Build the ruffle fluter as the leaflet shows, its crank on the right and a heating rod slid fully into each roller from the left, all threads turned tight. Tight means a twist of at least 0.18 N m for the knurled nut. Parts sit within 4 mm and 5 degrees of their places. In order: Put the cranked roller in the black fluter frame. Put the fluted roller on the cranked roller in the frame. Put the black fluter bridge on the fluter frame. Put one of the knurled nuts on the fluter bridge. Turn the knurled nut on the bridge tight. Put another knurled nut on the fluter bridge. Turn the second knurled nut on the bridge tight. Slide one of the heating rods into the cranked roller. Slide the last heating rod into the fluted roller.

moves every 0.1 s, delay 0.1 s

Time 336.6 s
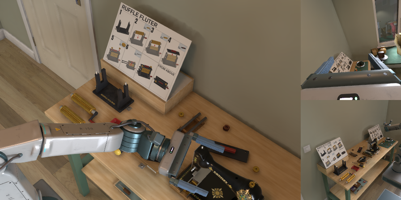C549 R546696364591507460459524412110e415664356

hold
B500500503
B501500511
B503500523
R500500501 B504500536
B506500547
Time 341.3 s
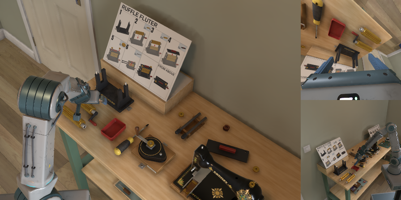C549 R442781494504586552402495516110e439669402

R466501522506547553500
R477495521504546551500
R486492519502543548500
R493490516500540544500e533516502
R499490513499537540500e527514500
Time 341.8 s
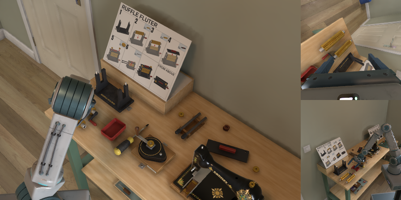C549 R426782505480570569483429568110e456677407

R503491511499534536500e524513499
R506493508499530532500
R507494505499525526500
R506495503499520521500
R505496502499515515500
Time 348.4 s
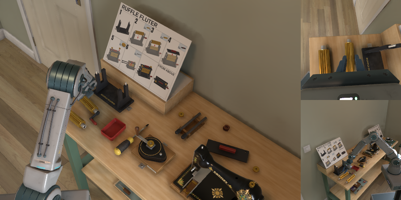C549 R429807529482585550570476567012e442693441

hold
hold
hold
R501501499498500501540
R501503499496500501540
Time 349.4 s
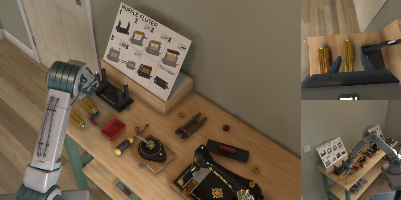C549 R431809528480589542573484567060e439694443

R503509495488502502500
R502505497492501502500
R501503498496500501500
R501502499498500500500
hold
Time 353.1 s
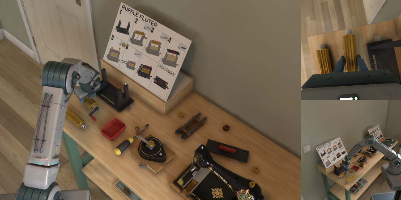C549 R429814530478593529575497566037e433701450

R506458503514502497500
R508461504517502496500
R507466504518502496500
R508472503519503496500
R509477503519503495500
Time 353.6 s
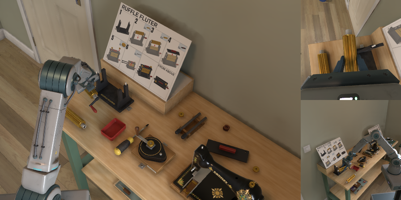C549 R433795532486582555577474559037e437688437

R511482502519503493500
R512483502518502492500e544508485
R514482501516502491500e527505488
R517480501513501489500e510499490
R521479499508501485500e495491491
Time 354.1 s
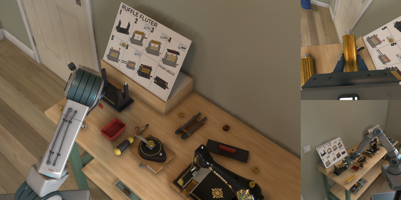C549 R439787533499563578573447543037e457688428

R526478498504500483500e484486491
R529478498501500482500
R530480498499499481500
R529483498500499481500
R527489499501500482500
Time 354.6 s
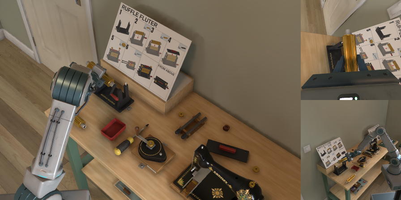C549 R453777532517557580552426542037e450682423

R523499503503500485500
R519508508504500488500
R514515511503501492500
R509515511502501495500
R504511508
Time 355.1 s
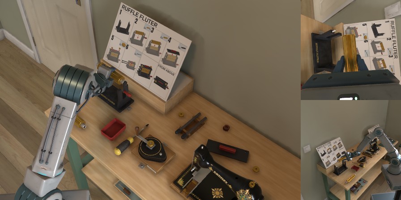C549 R463780535529549582535414538037e449685428

R503506504
R501502502501500500500
hold
hold
hold
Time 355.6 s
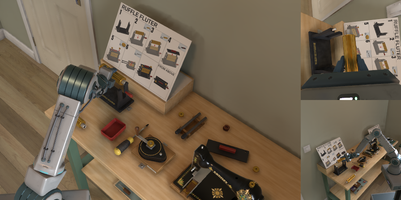C549 R464783537530548583534414537037e451689432

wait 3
R497502506501500499500
R494506512
R492511514
R493513511501500500500
R496514506
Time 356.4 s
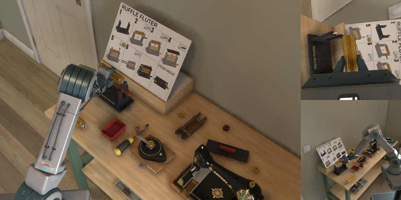C549 R462786542530547583534413537037e451692436

R499516501
R500519499
R500524499
R500530500
R500533500
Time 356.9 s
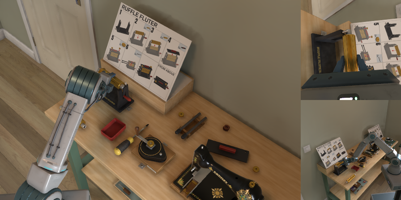C549 R461797543530546583534413536037e454699442

R500531499
R500526498
R500517499
R500509499
R500502499
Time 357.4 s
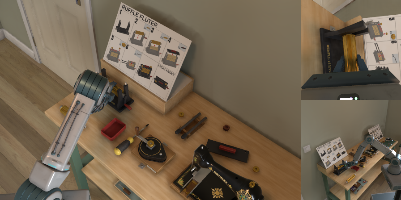C549 R461811543530546583534413536037e457710448

hold
R500499499
hold
R500500500500500500514
hold
hold
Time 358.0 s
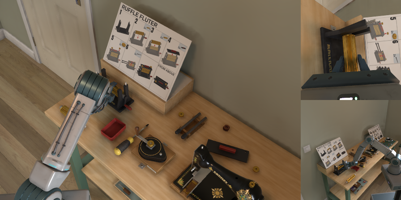C549 R462812544530546583534413536051e458711449

R499501499
hold
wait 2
R499498497
R498495492
R495491485
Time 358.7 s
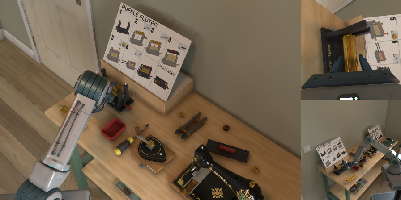C549 R461812543530546583534413536051e458711449

R492488478
R489485473500499501500
R486485471499499502500
R483489474498498506500
R481494479496497510500
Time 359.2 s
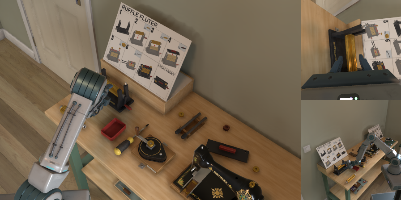C549 R457805532529547583534414537051e457702442

R479499483495496514500
R477502485493496516509
R475503486492495517500
R475503487492495518500
R477504487491495518500
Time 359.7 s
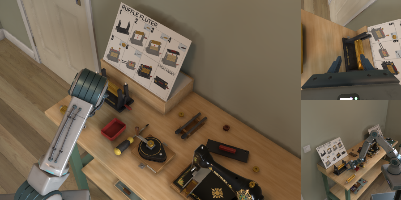C549 R445805522510560579551428547060e460695434

R477504488490495517500
R476503488490495517500
R476503487489495517500
R477504486489495517500
R476505487488496516500
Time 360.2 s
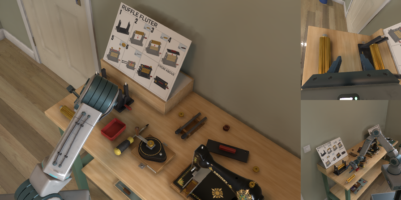C549 R433807516484572568565456562060e468696428

R476507486488496516500
R476508486488497515500
R479507488489497514500
R482506490490498511500
R487505493493499507500
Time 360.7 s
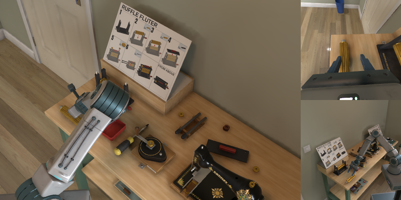C549 R421810509460576550568488572060e475702428

R492503495496499504500
R497502498498499502500
hold
R500500500
hold
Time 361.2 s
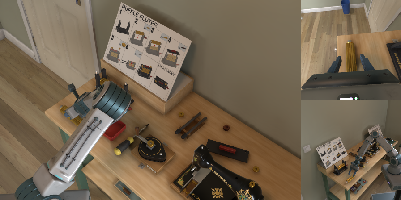C549 R417812507453577544568499574060e476704429

hold
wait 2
R496508502
R492516505
R490518507
R492515507
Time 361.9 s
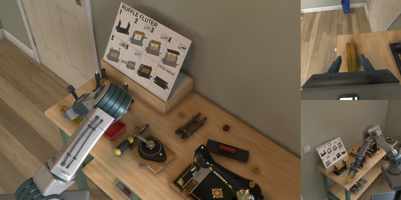C549 R415816508453577544568499574060e476706432

R493513505
R494513506
R495512505
R496509504
R497506502
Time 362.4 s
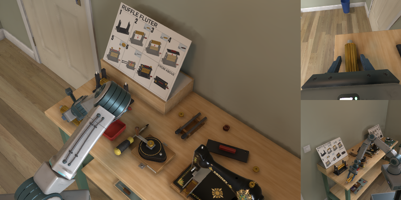C549 R412823511453577544568499574060e475713438

R498503502
R499501501
hold
R500500500500500500460
R500500500500500500460
R500500500500500500460
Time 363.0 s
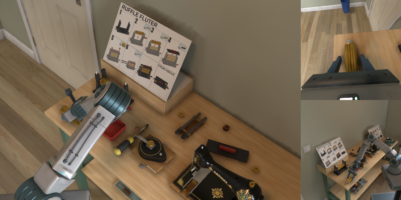C549 R411824512453577544568499574060e474714439

R500500499500500500464
hold
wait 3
R500493500
R500485500
R501472500
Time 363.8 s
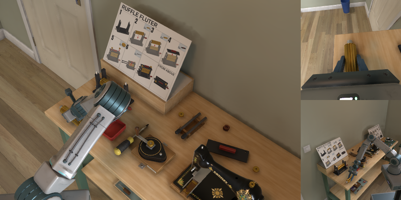C549 R411823512453577544568499574036e475714439

R505463499502501498500
R515457500507503496500
R525456500511505493500
R532455500514507491500
R534454501515508490500
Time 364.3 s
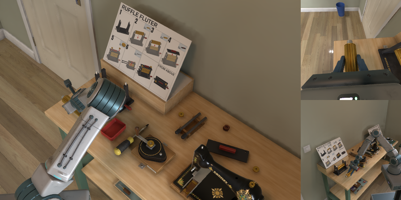C549 R418804512461574554571486569036e472699428

R534454500515508490500
R535455500515508490500
R533457500514508490500e493478467
R529462500512507491500e490481473
R518475500508504494500e492488482
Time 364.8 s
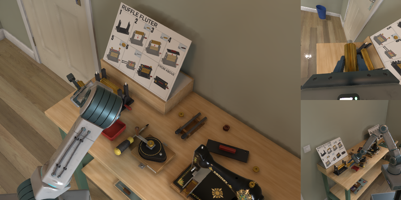C549 R436781512483562576574457551036e472686409

R509487500504502497500
hold
R500498500501500499500
R500499499
hold
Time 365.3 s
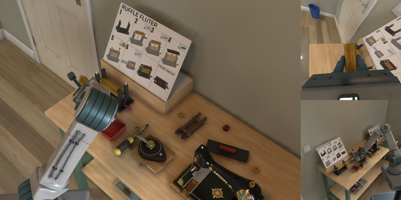C549 R439776512488558580574451547036e469683404

B501500500
B509500500
B523500500
B539500500
B551500500
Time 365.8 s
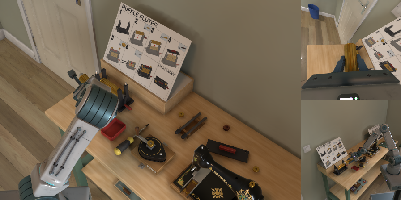C549 R439776517488558580574451546036e469683408

B557500500
B556500500
B548500501
B535500501
B518500500
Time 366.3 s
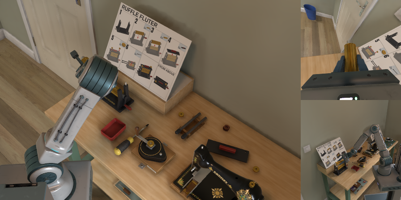C549 R437777545488559580574451547036e467683434

R500497497
hold
hold
hold
hold
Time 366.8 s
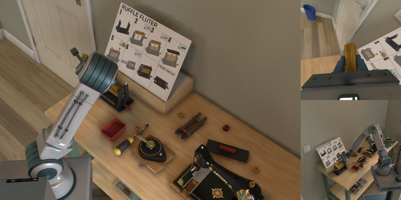C549 R437776547488558580574451547036e467683439

hold
R504500499500499499500
R510501499499498499500
R520503497498496498500
R529505496497494497500
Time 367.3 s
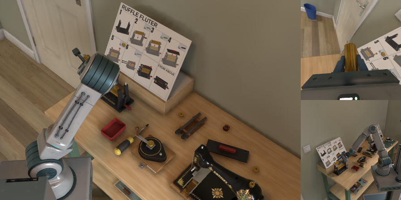C549 R439777546487559579572451549036e468684438

R537507496497492496500
R540508496496491495500
R536507496497492495500
R529505497497494496500
R519503497498496498500
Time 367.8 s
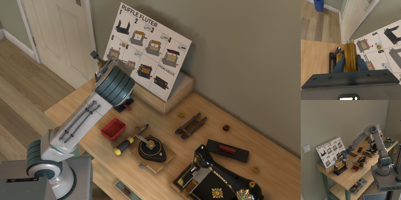C549 R457781545481565573561449561036e479690432

R510501499
R504500499500499499500
hold
hold
hold
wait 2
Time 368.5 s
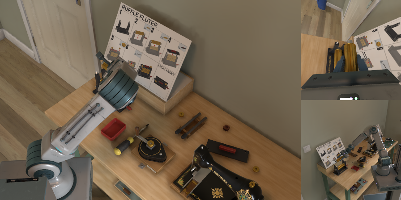C549 R461782544479566572558449564036e481692431

R501498499
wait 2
R500499500
R499500500
R494503502
R488506503500500501500
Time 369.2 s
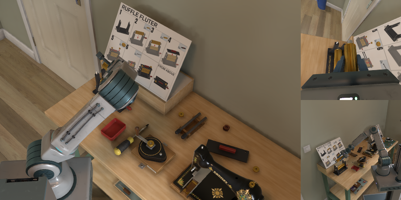C549 R461782544479566572558449564036e482692431

R484510505
R485513505
R490515503
R496516500
R500518499
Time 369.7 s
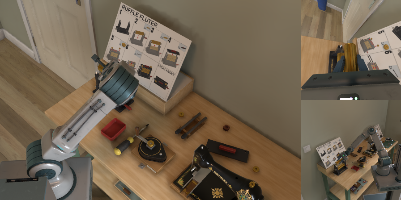C549 R455789547479566572559450564036e482695438

R501521499
R500524499
R500523499
R500517499
R500509499
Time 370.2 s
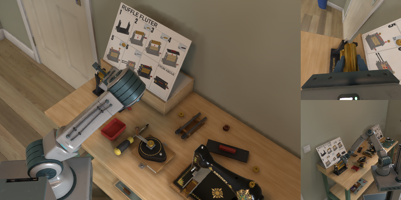C549 R455800547479566572559450564037e487703442

R500503499
hold
hold
R499500500500500501511
hold
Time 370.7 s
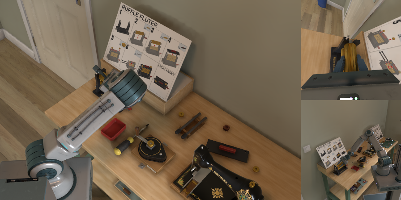C549 R455803547479567572559450564036e487704443

hold
hold
hold
hold
R501497497
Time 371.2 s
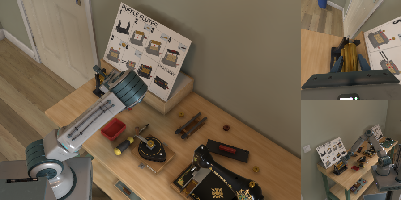C549 R455803547479566572559450564047e488705443

R502494494
R504488488501499499500
R507483484501499498500
R511478482501499494500
R513475483501497491500
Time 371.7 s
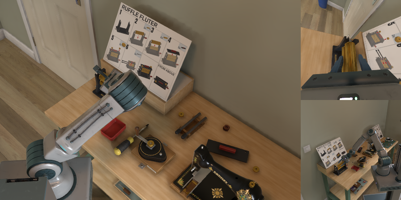C549 R457797541479566572557449564047e488701437

R516473486502496487500
R519474488503495484488
R519477490503495482500
R519483490502495481500
R521488491502495480500
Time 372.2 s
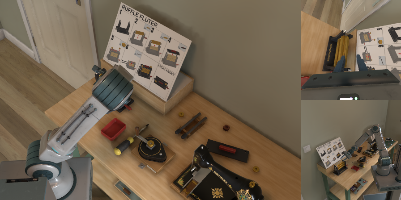C549 R466785534491567574537433565035e478688427

R521491491501494480500
R520495491501494481500
R520497491501495481500
R520499491500495480500e478487507
R520500491500495480500e477488510
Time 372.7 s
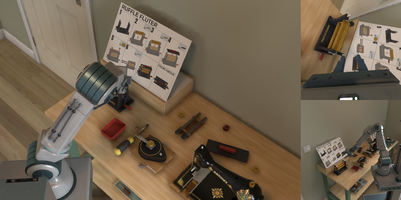C549 R477781530507566575505425566035e468680425

R519501490499495480500
R520502490499495481500
R520501490498495481500
R520502490497495481500
R520501490496495481500
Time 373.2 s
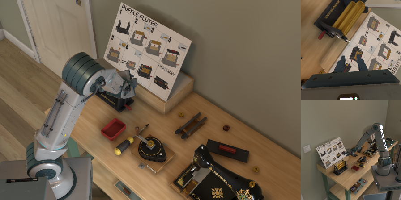C549 R487782524523562575473430566035e459676430

R520502490495495481500
R521502489494495481500
R520502489493495482500
R520502489492495482500
R520502488491495482500
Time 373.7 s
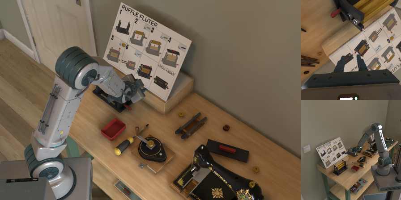C549 R497783519536560572446451568035e454674434

R520502488491495483500
R520502488490494484500
R521502489489495484500
R520502489489495484500
R520502489489495484500
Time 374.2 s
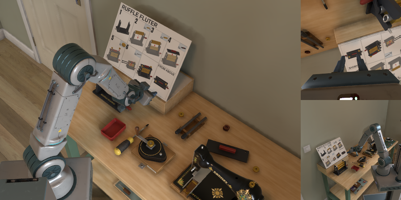C549 R508784513547559565429482568035e451674438

R520502488488495484500
R520502488487495485500
R519502489486495486500
R519503488486495486500
R519504488486495486500
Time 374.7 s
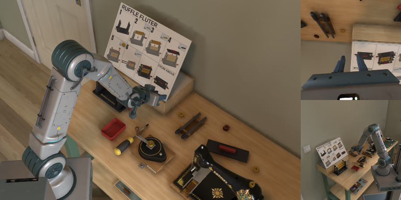C549 R518785507557559557422517560035e449675443

R520504488486496487500
R520505488485496487500
R519507488485495488500
R519507488484495488500
R520508487484495489500e502509516
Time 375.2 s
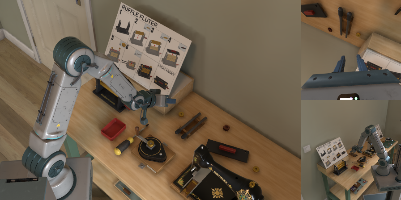C549 R528788501566559547425549545035e448678450

R519508488484495489500e502509516
R519508487483495490500
R519508488483494490500
R519508488483494491500
R519508487483495491500
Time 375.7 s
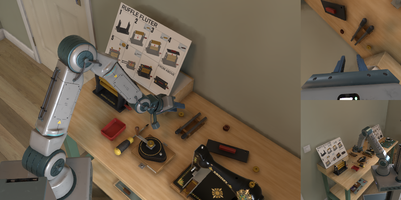C549 R538792494573558536433572519035e449683459

R519507488482495492500
R518508488482494493500
R519508488482494493500
R519509487482494494500
R518508488482494495500
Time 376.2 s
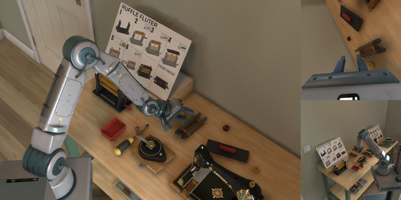C549 R548796488577558525443581488035e449691469

R518508487481494495500
R519508487481495496500
R518509488481495497500
R518508487481495498500
R517508487480495499500
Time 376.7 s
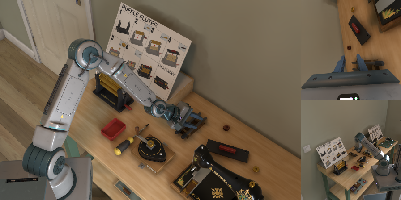C549 R557800482579559513451575455035e450700478

R517508487480496499500
R517508487480496499500
R517508487480496500500
R517507487480496500500
R517507487481496500500
